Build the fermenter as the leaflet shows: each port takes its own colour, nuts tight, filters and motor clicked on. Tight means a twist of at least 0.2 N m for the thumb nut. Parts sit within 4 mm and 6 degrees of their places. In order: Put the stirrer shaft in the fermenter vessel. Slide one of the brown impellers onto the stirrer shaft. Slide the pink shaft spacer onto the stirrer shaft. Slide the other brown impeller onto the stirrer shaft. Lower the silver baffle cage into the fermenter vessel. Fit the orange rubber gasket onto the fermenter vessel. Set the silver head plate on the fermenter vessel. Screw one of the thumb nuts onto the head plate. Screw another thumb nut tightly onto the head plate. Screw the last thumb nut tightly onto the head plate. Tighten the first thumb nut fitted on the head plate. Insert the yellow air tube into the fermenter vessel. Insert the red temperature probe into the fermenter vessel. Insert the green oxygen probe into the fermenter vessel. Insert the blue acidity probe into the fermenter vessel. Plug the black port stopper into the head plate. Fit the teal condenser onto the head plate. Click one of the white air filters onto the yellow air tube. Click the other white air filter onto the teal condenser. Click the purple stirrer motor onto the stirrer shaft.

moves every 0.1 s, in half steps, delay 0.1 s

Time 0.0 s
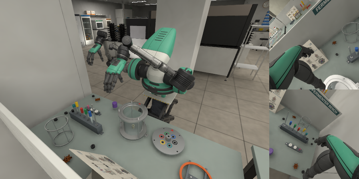C531 R425577490501600501442501419096t515488623i521606624m504606625r487607622l472604602e443599553 L475576390501600500558500581096t515512623i521394624m504394625r487393622l472396602e560568388

hold
R502492502 L502490502e508488503
R503476504e503478504 L503474504e513464510
R503458504498500502500e503462504 L503454504498500502500e518442516
R503448504e504452503 L503446504e517434520
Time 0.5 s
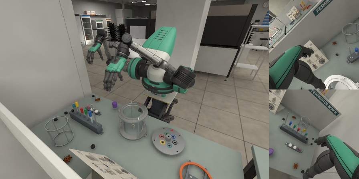C531 R425573490501600501442501419096t515488623i521606624m504606625r487607622l472604602e443597553 L475573391501600500558500581096t515512623i521394624m504394625r487393622l472396602e561564389

R502450502e502450502 L502450502e512440520
R498458498e502454502 L498458498e510448517
R497472494502500498500e502466500 L497474494e509458511
R497490494e500484498 L497492494502500498500e507472505
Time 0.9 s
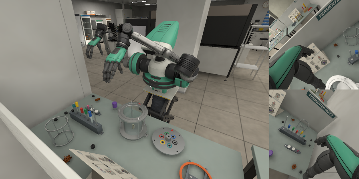C531 R425563491500600500442500419096t515488623i521606624m504606625r487607622l472604602e443587554 L475562391500600499558501581096t515512623i521394624m504394625r487393622l472396602e564551393

L499502496
hold
hold
hold
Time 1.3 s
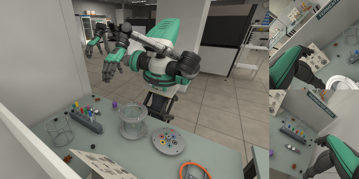C531 R425563490501600501442501419096t515488623i521606624m504606625r487607622l472604602e443585554 L475563390501600500558499581096t515512623i521394624m504394625r487393622l472396602e565548394

B500500501
B495498510
B485495526
B477491541
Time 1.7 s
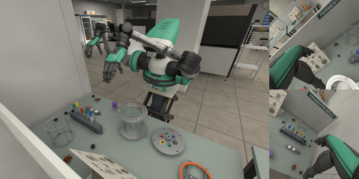C531 R425563488501600501443501418096t515488623i521606624m504606625r487607622l472604602e443585553 L477563389501600500556499583096t515512623i521394624m504394625r487393622l472396602e566548394

B474490547
B477491542
B486494526
hold
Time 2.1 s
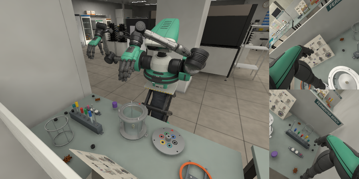C531 R430562484500600501454501411096t515488623i521606624m504606625r487607622l472604602e439585549 L494562393501600500546500589096t515512623i521394624m504394625r487393622l472396602e581548407

hold
hold
hold
hold
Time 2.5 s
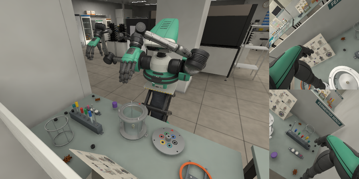C531 R429563481501600501455502411096t515488623i521606624m504606625r487607622l472604602e438585548 L494563390501600500545499589096t515512623i521394624m504394625r487393622l472396602e583548408

hold
hold
hold
hold
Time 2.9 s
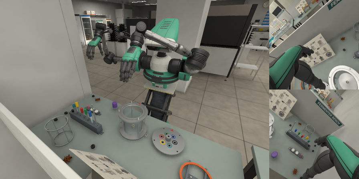C531 R429563482501600501454501411096t515488623i521606624m504606625r487607622l472604602e438585548 L494562391501600500545500589096t515512623i521394624m504394625r487393622l472396602e583548408

hold
hold
L500500502502500502500
L493504505505500505500
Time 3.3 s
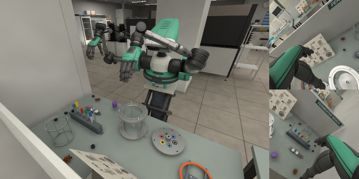C531 R429563482501600501454501411096t515488623i521606624m504606625r487607622l472604602e438585548 L494562391501600500545500589096t515512623i521394624m504394625r487393622l472396602e583548408

L489506511509500509500
L482508518514500514500e504504497
L477512525522500519500e511502495
L472512533527498524500e509510491
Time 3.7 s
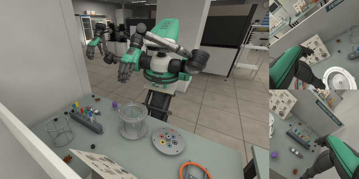C531 R429563482501600501454501411096t515488623i521606624m504606625r487607622l472604602e438585548 L490564394493599508545496589096t515512623i521394624m504394625r487393622l472396602e583549407

L469510538535496527500e508516489
L466508546542494530500e510520487
L465504554550492533500e514516488
L464494562560490536500e516518486
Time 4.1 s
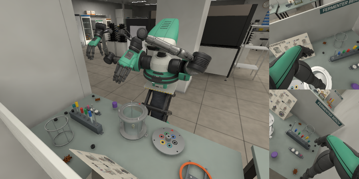C531 R429563482501600501454501411096t515488623i521606624m504606625r487607622l472604602e438585548 L482566404473590534545481587096t515512623i521394624m504394625r487393622l472396602e585552405

L467484564568488535500e518524484
L471472567578484535500e518524484
L474462563589480532500e522526485
L479448556599478529500e522534483
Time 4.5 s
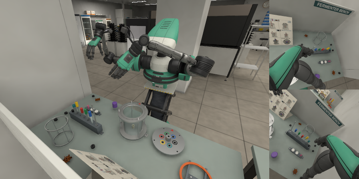C531 R429563482501600501454501411096t515488623i521606624m504606625r487607622l472604602e438585548 L474561420448553567545450574096t515512623i521394624m504394625r487393622l472396602e588556402

L486438543610476525500e525538481
L494426527620476520500e530534484
L501424508629476513500e526536485
L506424483636478508500e528542486
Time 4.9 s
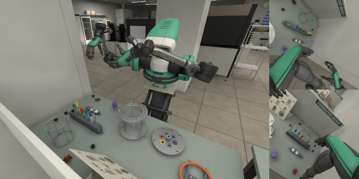C531 R429563482501600501454501411096t515488623i521606624m504606625r487607622l472604602e438585548 L471545428431482570546415524096t515512623i521394624m504394625r487393622l472396602e593562399

L512430455645480503500e530538488
L517448432652482498500
L522468412658484495500
L526490394658486495500
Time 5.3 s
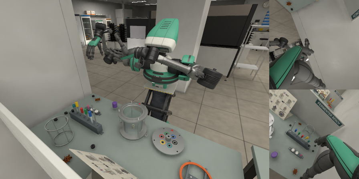C531 R429563482501600501454501411096t515488623i521606624m504606625r487607622l472604602e438585548 L473530415424436508550434443096t515512623i521394624m504394625r487393622l472396602e600570397

L541498376645480501500
L558506364630470507500
L573526362620464508500e554516503
L582554370616460505500e556520505
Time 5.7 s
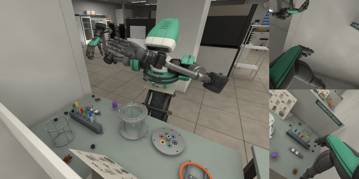C531 R429563482501600501454501411096t515488623i521606624m504606625r487607622l472604602e438585548 L483531386431464437563512423096t515512623i521394624m504394625r487393622l472396602e609576396

L590582383617458501500
L595608404615458499500
L604626431611456497500
L609628452608454494500e556500517
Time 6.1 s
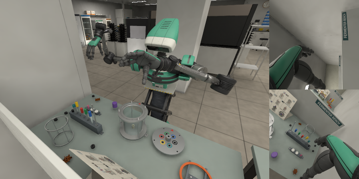C531 R429563482501600501454501411096t515488623i521606624m504606625r487607622l472604602e438585548 L503553363454530416578558478096t515512623i521394624m504394625r487393622l472396602e622579398

L616612465605454496500e554492519
L618594477603454501500e555484523
L618584495596452503500e559482528
L631552497571458497500e566482537
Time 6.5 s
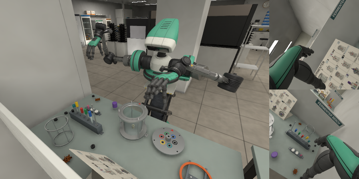C531 R429563482501600501454501411096t515488623i521606624m504606625r487607622l472604602e438585548 L528578357477584451574548548096t515512623i521394624m504394625r487393622l472396602e634579402

L651522490540468489500e578492549
L661502487518476484500e583498559
L658498495512480485500e578502565
L649500505514482488500e572506568
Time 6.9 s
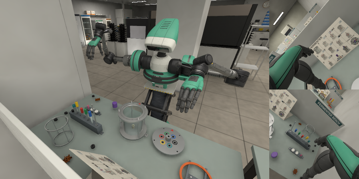C531 R429563482501600501454501411096t515488623i521606624m504606625r487607622l472604602e438585548 L560584357492596472561527574096t515512623i521394624m504394625r487393622l472396602e650577412

L637506516513484490500e561510571
L624504522513486492500
L613506529513488494500
L602508534513490496500
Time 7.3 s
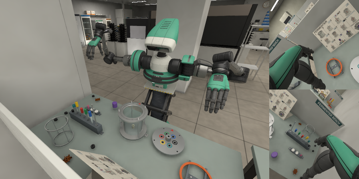C531 R429563482501600501454501411096t515488623i521606624m504606625r487607622l472604602e438585548 L588585361500598482553515583096t515512623i521394624m504394625r487393622l472396602e664579428

L592510538512492498500e534518561
L580510539512494500500
L570510537512496500500
L560510536512496500500
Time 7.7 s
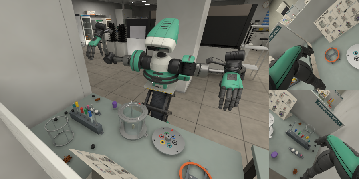C531 R429563482501600501454501411096t515488623i521606624m504606625r487607622l472604602e438585548 L607588370502600491548507587096t515512623i521394624m504394625r487393622l472396602e672583442

L550510533510496501500
L540508530508498501500e510520534
R500500500 L533506527506498501500
L525506522506498501500
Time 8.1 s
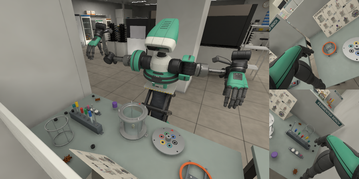C531 R429563482501600501454501411096t515488623i521606624m504606625r487607622l472604602e438585548 L617590377501600497546502589096t515512623i521394624m504394625r487393622l472396602e675586452

L518506516
L513504512504500501500
hold
L504500503
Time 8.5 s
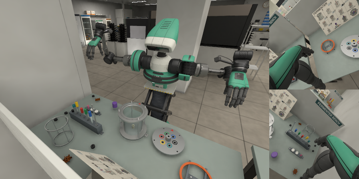C531 R429563482501600501454501411096t515488623i521606624m504606625r487607622l472604602e438585548 L620591381500600500546500589096t515512623i521394624m504394625r487393622l472396602e676588456

hold
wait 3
Ri501500500r500487501l500497502
Ri502500500m501500500r500460494l502476507
Ri502500500m502500500r502439468l506444494
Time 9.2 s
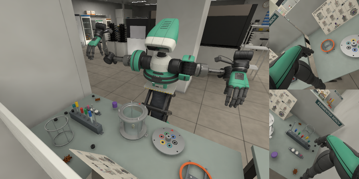C531 R429563482501600501454501411096t515488623i522605624m504606625r487598622l472602604e438585548 L620591381500600500546500589096t515512623i521394624m504394625r487393622l472396602e676588456

Rr503450451l507439465
Rr502476453l504463454
Rr501496474l501491465
Rr500500491l500500488
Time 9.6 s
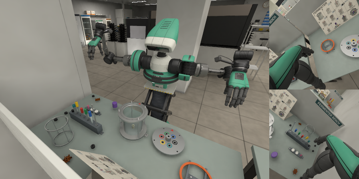C531 R429563482501600501454501411096t515488623i523606624m506606625r490540571l478538568e438585548 L620591381500600500546500589096t515512623i521394624m504394625r487393622l472396602e676588456

Rt500501500i501497501m500499500r500500498l501501495
R500506484t500506501i500490501m500493500 L500516500
R503516460t500511501i500485501m500488500 L500538500
R505526432t500515501i500488500m500488500 L500562500
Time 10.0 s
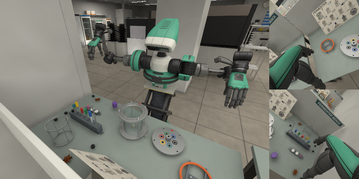C531 R429564480501600501454501411093t515492624i523598626m506602625r490540566l479539560e438584548 L620593381500600500546500589096t515512623i521394624m504394625r487393622l472396602e676589457

R506532410500502500500t500513500i500489500m500488500 L502578500e503514541
R506538396t500512500i500489500m500488500 L502574500e501514536
R507540388498504502500t500513500i500489500m500488500 L502556500e502510531
R507540382t500513500i500489500m501488500 L500532500e502504518
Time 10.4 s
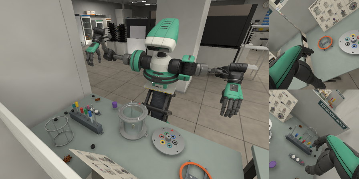C531 R431571461501600502454502411061t515508624i523582626m506586625r490540566l479539560e438577548 L620608381500600500546499589096t515512623i521394624m504394625r487393622l472396602e677591465

R507542382496504499500t500511500i500488500m501488500 L500512500e499504504
R507546382496504499500t500509500i500493500m500488500 Le500504500
R507546384496504501500t500508500i500494500m500495500
R507550386496504501500t500503500m500495500e508438422
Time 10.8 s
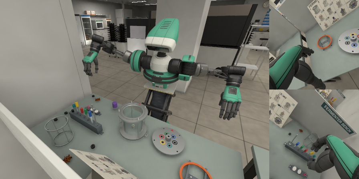C531 R432580436500600502451502413034t515522624i523570626m506571625r490540566l479539560e440558540 L620611381500600500546500589096t515512623i521394624m504394625r487393622l472396602e677592467

R509556388496504499500t500503500i500497500 L500500500
R508558392496504499500t500503499i500497499m500497499r500500499l500500499
R505558398t499500500i500499500m500499500r500501500
R505554414496502501500t500501500
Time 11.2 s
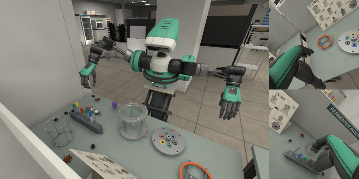C531 R434592413500600501449501414026t515526624i523566625m507567625r490540566l479539559e442546522 L620611381500600500546500589096t515512623i521394624m504394625r487393622l472396602e677592467

R505548432i500501500
R504538458498502500500
R501532480498502500500r500499500
R501520494
